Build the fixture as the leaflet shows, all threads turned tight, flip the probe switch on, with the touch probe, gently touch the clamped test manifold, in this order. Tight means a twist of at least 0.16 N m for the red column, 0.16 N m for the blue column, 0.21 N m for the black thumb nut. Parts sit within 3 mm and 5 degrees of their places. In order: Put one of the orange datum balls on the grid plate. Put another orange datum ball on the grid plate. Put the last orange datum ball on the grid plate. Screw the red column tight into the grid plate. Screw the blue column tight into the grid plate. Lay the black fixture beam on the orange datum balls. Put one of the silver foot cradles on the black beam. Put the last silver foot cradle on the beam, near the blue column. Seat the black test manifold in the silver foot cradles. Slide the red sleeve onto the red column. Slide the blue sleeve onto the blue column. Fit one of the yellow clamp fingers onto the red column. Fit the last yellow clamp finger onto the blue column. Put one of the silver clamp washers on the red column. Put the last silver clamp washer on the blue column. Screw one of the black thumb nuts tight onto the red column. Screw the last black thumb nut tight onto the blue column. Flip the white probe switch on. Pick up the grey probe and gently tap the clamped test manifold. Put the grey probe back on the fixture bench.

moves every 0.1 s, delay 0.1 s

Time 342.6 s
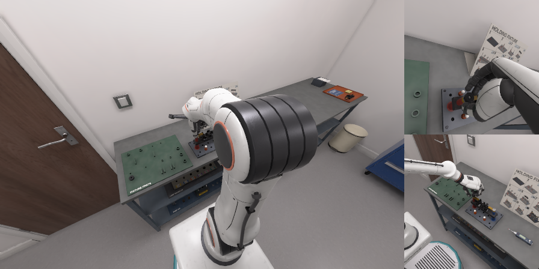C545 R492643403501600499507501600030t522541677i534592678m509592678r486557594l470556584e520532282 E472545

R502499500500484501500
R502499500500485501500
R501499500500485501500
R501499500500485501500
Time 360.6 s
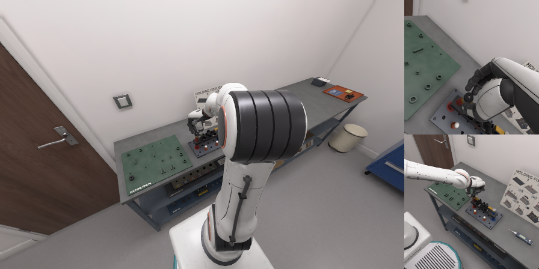C545 R493644403501600501431500572030t522541677i534592679m509592678r486557594l470556584e521533290 E472545

R500499500499467501500
R500499500499462501500t500503500i500495500m500498500
R501500499499456501500t500505500i500493500m500495500
R501501500498455501500t500505500i500493499
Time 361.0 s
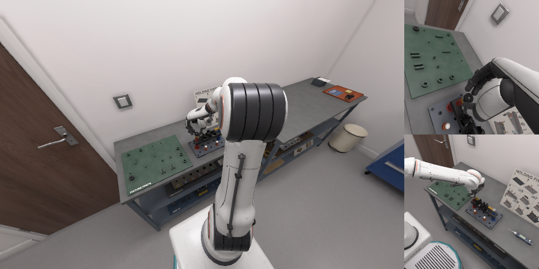C545 R492644403501600501405500532027t522542677i534590679m509591678r486557594l470556584e522535300 E472545

R501500500498471501500t499500499i500493499m500495500
R500500500498489500500i500498499m500495500
Rm500495500
R501500499499499500500t500508499i499496499m499498499
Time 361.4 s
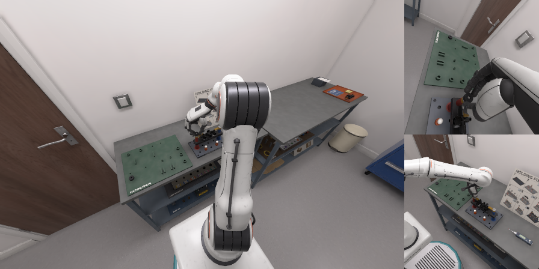C545 R492644403500600501400500496022t522542676i534585678m509586678r486557594l470556584e523540313 E472545

R501499499499499500500t502520495i498491497m499494496r500501496l500501497
R501500499499502500500t503531490i497485495m499489494r500500496l501501496
R500500499500521500500t502525492i497487495m500490495r500500496
R500499499500540500500t502522493i498488496m500491496r500500496l501501497
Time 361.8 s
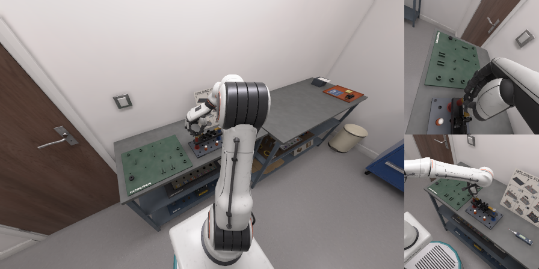C545 R493644403500600499400500500018t522545676i534585678m509585677r486557590l470556581e523541314 E472545

R500499498501545500500t502524492i497487496m500490496r500500496l501501497
R500499498501544500500t503528490i497486495m499489495r500501496l500501497
R500499498502537499500t504531489i497484494m499487494r500501496l500501497
R500499499502529499500r500501496l500501497
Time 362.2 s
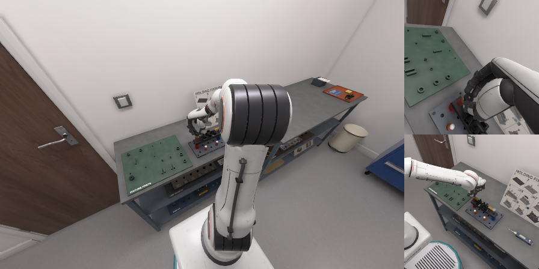C545 R493644403499600499425500566018t521546676i534584678m509585677r486558585l470558577e522533294 E472545

R500499499501524499500r499501496l500501497
R500499499501522499500r499501496l500501497
R500499499501522499500
R500499499501519499500r500502498l500501498
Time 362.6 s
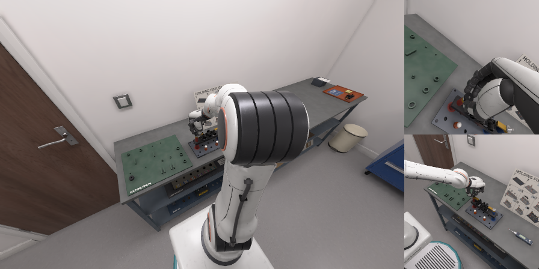C545 R493644403499600499453501588017t521546676i535584678m509585677r486559581l469559573e521532286 E472545

R500499499501516499500
R500499499501515499500
R500499499500515499500
R500499499500514500500
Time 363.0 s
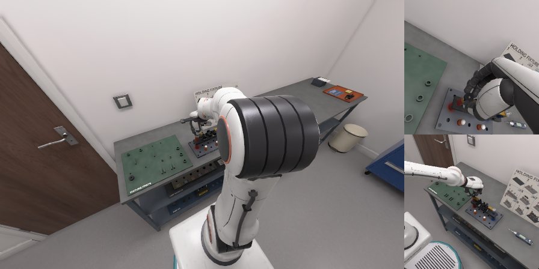C545 R492644403500600500475500597017t521546676i535584678m509585677r486560580l469560572e521532282 E472545

R500499499500514500500
R500499499500515499500
R500500499500517499500
R500500499500517499500
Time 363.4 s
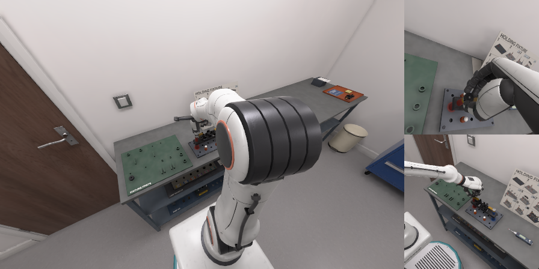C545 R492644403499600500499500600017t520546676i535584678m509585677r486560580l469560572e520531281 E472545

R500499499500517499500t506530489
R500499499499518499500
R500500499499518499500
R500500499500522499500
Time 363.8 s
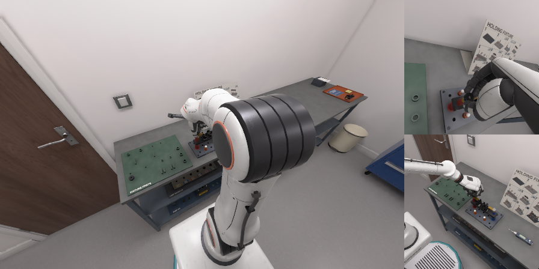C545 R492644403499600500522500598017t520546676i535584678m509585677r486560580l469560572e520532282 E472545

R501499499500534499500
R501499500499543499500
R501499500499547499500
R501499500499549499500
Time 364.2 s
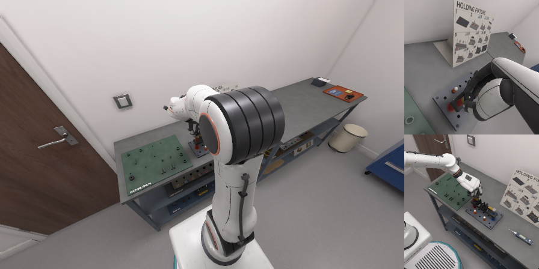C545 R492644403499600501569500572017t521546676i535584678m509585677r486560580l469560572e515533290 E472545

R501499500498550499500t507530489i496484494
R501499500498551499500
R501499499498551499500
R502499499498552500500
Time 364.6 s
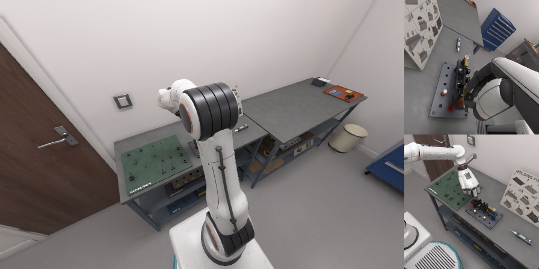C545 R493644403500600502600500496017t520546676i534583678m509586677r486560580l469560572e503542313 E472545

R502499499498552500500
R501499498499552501500
R501499498499552501500t511531489m499486494
R501499498499552501500
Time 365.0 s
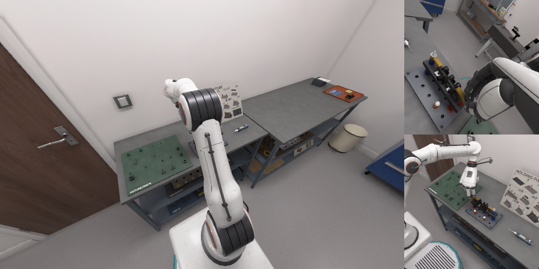C545 R493644403501600502575500434017t516546676i534582677m509586677r486560580l469560572e501551326 E472545

R500499498499553502500t516531489m499485493
R500498497499549502500
R498498497499531502500t517531489i497489495m499482492
R497498497499512502500
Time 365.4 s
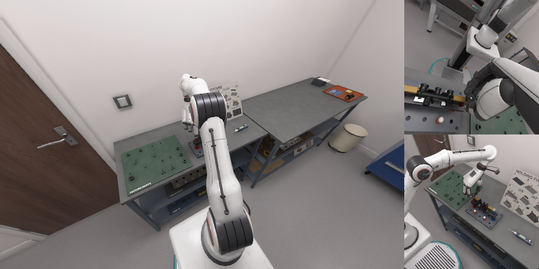C545 R494644403502600500513500401016t518547676i533578676m509589678r486560580l469560572e506558336 E472545

Rt507529490i498491497m499479492
Rt497522492m499479491
Rt495517493m499484494
Rt493509496i499499499m499490495r500499502l501499502
Rt490492501i501511501m500501498r500499505l502497507
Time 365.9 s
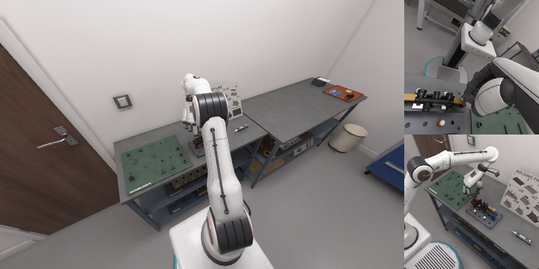C545 R494644403502600500509500400002t534558673i533576676m509587678r486560580l469560572e507559337 E472545

Rt488480503i501513501m500508500r500499509l502495509
R494498499500500502500t487478503i501516502m500509500r500498507l501497509
R495498499500493502500t486479503i501513502m500509501r500499503
R498499498500485501500t495491501i500508501m500503500r500500503l500500503
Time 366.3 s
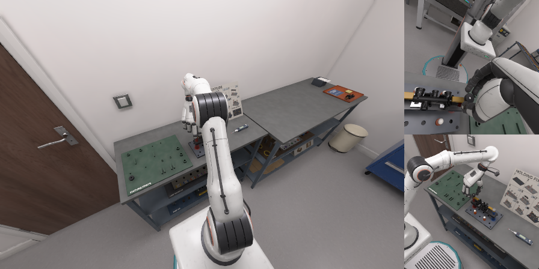C545 R493644403501600500513500401037t521536676i534593677m509596677r486558589l470555583e507559337 E472545

R500499498500477501500t500499501r500500503l500500502
R500498499500472500500t502503500m500499500
R500498499500470500500t502504500r500500503
R499499499500468500500r500499502
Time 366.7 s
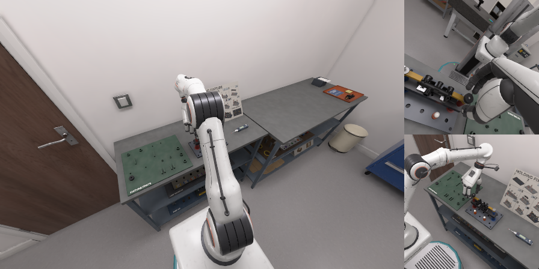C545 R493644403500600500545500411040t520535677i533596678m509597678r486558592l470555585e504557334 E472545

R500498498500468500500
R500498498500469499500
R500497499500469499500
R500497499500468500500
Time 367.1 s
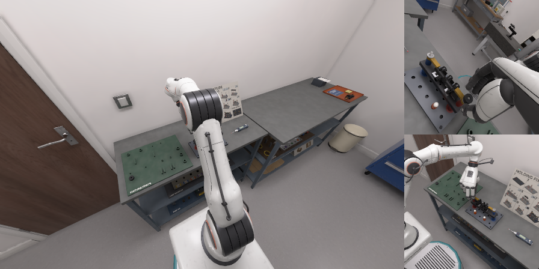C545 R493643403500600500582500442038t521537677i533596678m509597678r486557593l470555585e501551327 E472545

R500497498500468500500
R501497498501469500500
R500496499501469500500
R500495499501469500500
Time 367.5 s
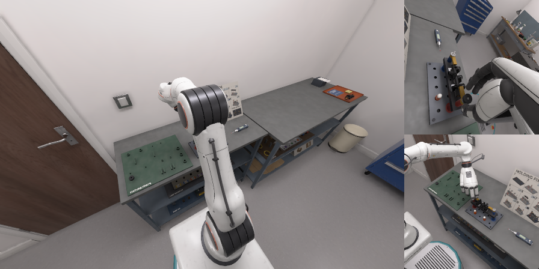C545 R493642403500600500600500493038t521537677i533596678m509597678r486557593l470555585e503542313 E472545

R500495498501469500500
R501494498500470500500
R501491499500473500500
R498488497501478500500
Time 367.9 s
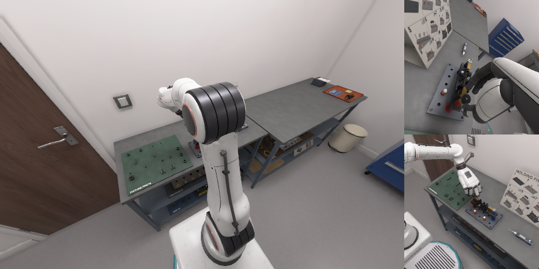C545 R493640403500600499594500534038t521537677i533596678m509597678r486557593l470555585e507538304 E472545

R486490489501485501500
R472493481501491501500
R462497476501494500500
R458501473500494500500
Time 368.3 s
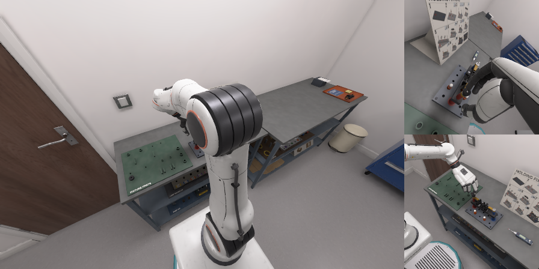C545 R484637398500600500585500553038t521537677i533597678m509597678r486557593l470555585e510534295 E472545

R457503472499494500500
R456503472499493501500
R456503472499493501500
R456503471499493501500
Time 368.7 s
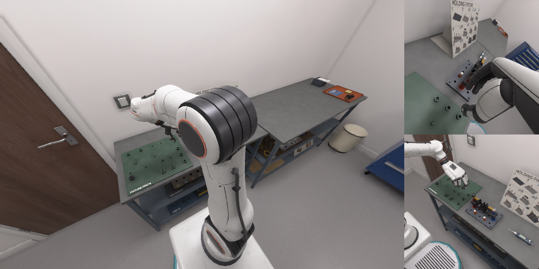C545 R465638386501600501579499562038t521537677i533597678m509597678r486557593l470555585e507534291 E472545

R456504472499493501500
R456504472499493501500
R456503472499493501500
R456503472499493501500
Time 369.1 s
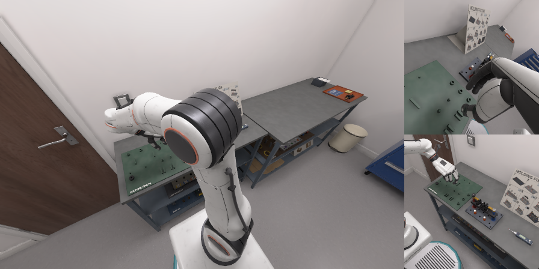C545 R445639373501600501572498570038t521537677i533597678m509597678r486557593l470555585e502535290 E472545

R456503472499493501500
R456503473499493502500
R456503473499493502500
R457503472499493501500
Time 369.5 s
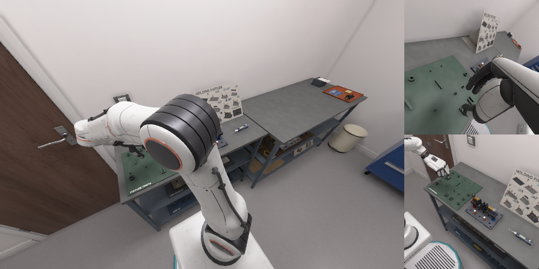C545 R423641359501600501563498578038t521537677i533597678m509597678r486557593l470555585e492538289 E472545

R457505473499493501500
R458509474499493501500
R465519478499494501500
R473530482499495502500
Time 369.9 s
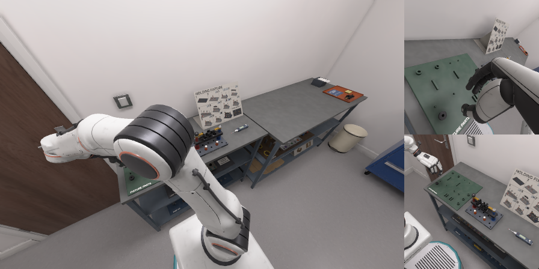C545 R405646348502600501554498584038t521537677i533596678m509597678r486557593l470555585e481542288 E472545

R484538490
R493541496499499502500
R499538499
R502531500
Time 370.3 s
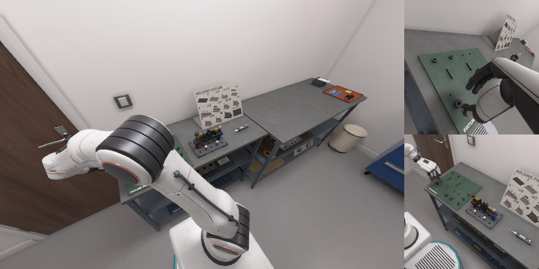C545 R400661345501600501552499586038t521537677i533597678m509597678r486557593l470555585e474547289 E472545

R502517500
hold
hold
R502499500500500500500
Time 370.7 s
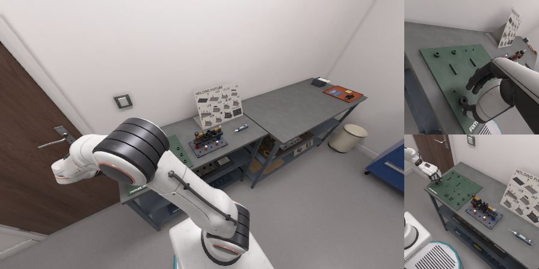C545 R400668345500600500552500585038t521537677i533597678m509597678r486557593l470555585e471549290 E472545

R502501500
R502508500
R502515499
R502519499
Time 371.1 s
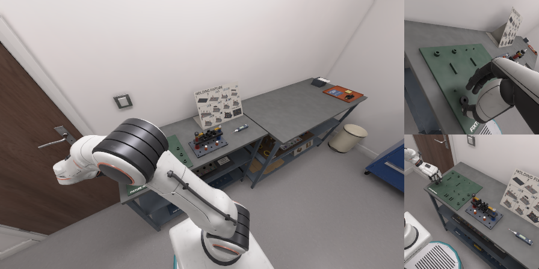C545 R400670345500600500552500585038t521537677i533597678m509597678r486557593l470555585e471549290 E472545

R501517499
R501509500
R501502500
hold
